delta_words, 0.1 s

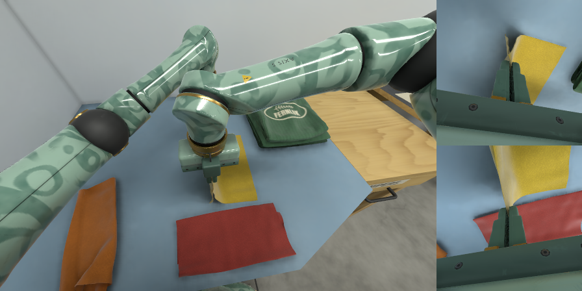R -16 342 199, 2 100 1, 99 -2 15, 3. L -39 344 426, 1 100 -1, 99 -1 15, 3. Base. Head 0 49. Camera 1289, 0 75 66, 100 0 0

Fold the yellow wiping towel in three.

R right 0 open 2 L open 3 B500500500 E501500
